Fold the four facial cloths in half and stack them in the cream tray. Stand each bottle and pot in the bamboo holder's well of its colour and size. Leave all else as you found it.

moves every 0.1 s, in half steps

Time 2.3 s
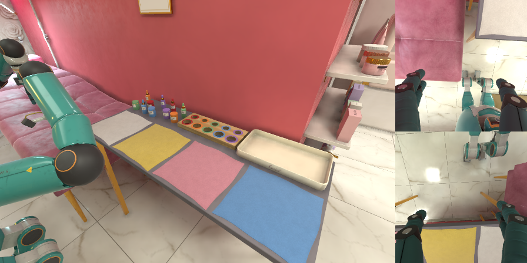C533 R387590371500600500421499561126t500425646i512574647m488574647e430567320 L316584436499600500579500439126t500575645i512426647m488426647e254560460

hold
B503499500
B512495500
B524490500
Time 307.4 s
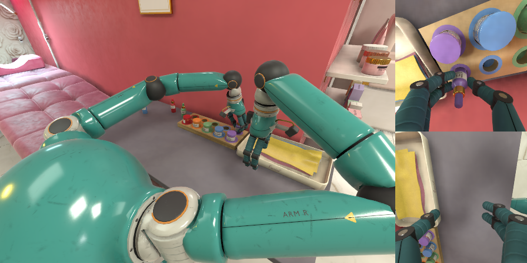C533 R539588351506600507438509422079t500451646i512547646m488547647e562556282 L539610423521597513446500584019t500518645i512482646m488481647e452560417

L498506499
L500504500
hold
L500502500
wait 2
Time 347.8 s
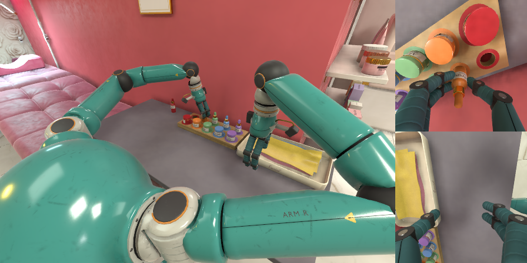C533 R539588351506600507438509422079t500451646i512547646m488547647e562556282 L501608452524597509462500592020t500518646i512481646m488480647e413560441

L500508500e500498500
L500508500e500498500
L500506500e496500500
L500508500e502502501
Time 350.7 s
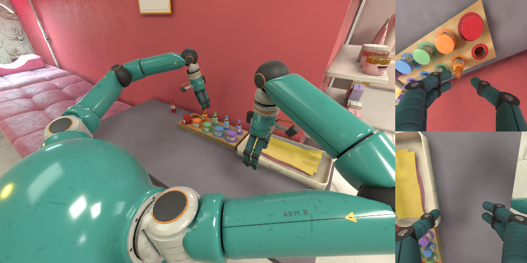C533 R539588351506600507438509422079t500451646i512547646m488547647e562556282 L499594453524597510462500592035t500527645i512475646m488474646e413554439

L462466531t500502500i500497500m500498500
L452482540500498500500
L448492543500496500500t500502500
L448500543500496500500
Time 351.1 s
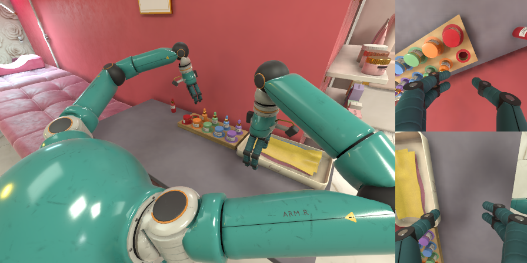C533 R539588351506600507438509422079t500451646i512547646m488547647e562556282 L489591462524597510460500592039t500529645i512472646m488472646e406553440

L447502545500496500500
L447502545500496500500
L447500545500496500500
L446500544500496500500
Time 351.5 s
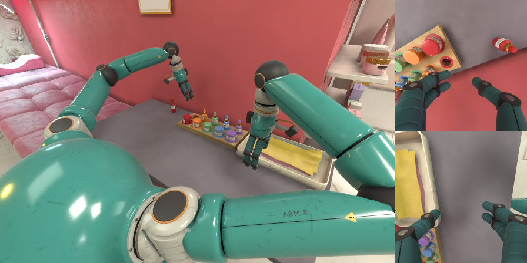C533 R539588351506600507438509422079t500451646i512547646m488547647e562556282 L479591470524596511458501591040t500529645i512472646m488472646e397555442

L446500542499496502500e465500500
L448500543499496502500e469494497
L448500543500496500500e470500500
L447500545
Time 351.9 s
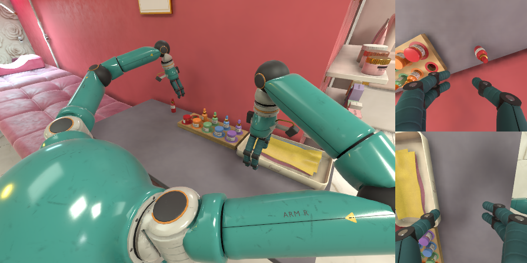C533 R539588351506600507438509422079t500451646i512547646m488547647e562556282 L467591481524597511455501589040t500529645i512472646m488472646e389555442

L448506543502498501500
L454520539
L462536531
L476548520
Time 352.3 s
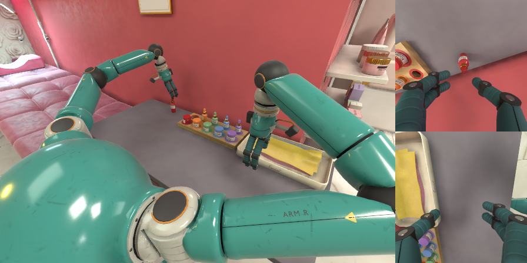C533 R539588351506600507438509422079t500451646i512547646m488547647e562556282 L457596488523597512455500589040t500529645i512472646m488472646e384557442

L489554510
L499552502
L500548500
L500540500
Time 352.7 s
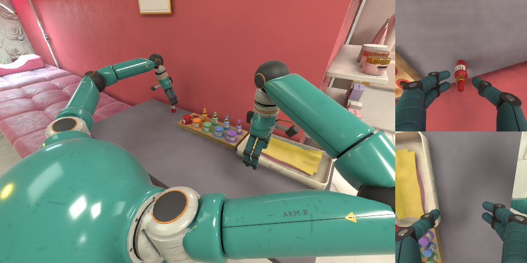C533 R539588351506600507438509422079t500451646i512547646m488547647e562556282 L457607489523597512455500589040t500529645i512472646m488472646e381561443

L500534500
L500526500
L498518499
L498510499
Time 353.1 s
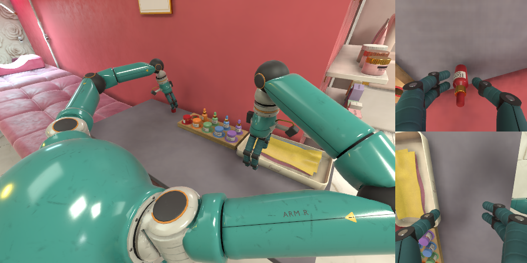C533 R539588351506600507438509422079t500451646i512547646m488547647e562556282 L457612489523597512454500589040t500529645i512472646m488472646e380563443

hold
hold
Lt500496500i500504500m500503500
Li500505500m500504500
Lt500496500
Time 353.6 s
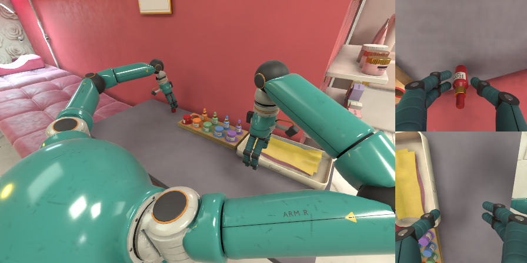C533 R539588351506600507438509422079t500451646i512547646m488547647e562556282 L457612489523597512454500589033t500526645i512475646m488475646e380564443

Lt500496500i500505500m500504500
Lt500496500i500505500m500504500
Lt500496500
Lt500496500i500505500m500504500
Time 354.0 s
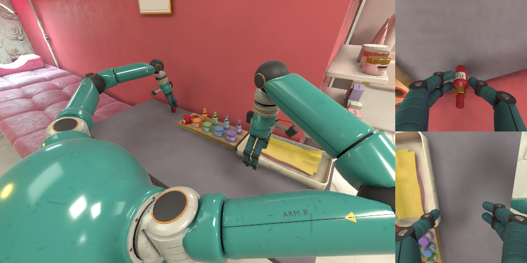C533 R539588351506600507438509422079t500451646i512547646m488547647e562556282 L457612489523597512454500589025t500522645i512480646m488479646e380564443

Lt500496500i500505500
Lt500498500i500505500m500504500
Lt500499500i500501500m500499500
Lt500496499i500502499m500502500
